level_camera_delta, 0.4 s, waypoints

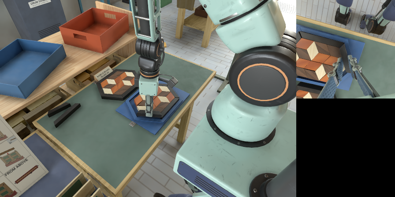R 7 574 507, 0 100 0, -11 0 -99, 18. Base. Camera 1343, 0 71 70, 100 0 0

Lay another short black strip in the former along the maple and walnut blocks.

R500509502500500500495 B500500500
